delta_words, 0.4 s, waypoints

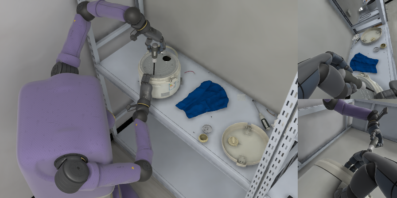R -76 1299 1134, 28 33 90, 9 -94 32, 52, tips 17 6 106, 26 74 106, 7 74 106. L -35 1084 1136, -8 100 2, -100 -8 3, 21, tips 17 -21 105, 26 -58 106, 7 -58 106. Camera 1445, -4 79 62, 100 6 0

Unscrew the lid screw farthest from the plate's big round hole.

R right 1 down 1 away 1 tipaway 0 close 15t502529495i500482497m500491498 L left 4 near 6 tipnear 1 cw 45 close 15t504464484i500524488m500512496
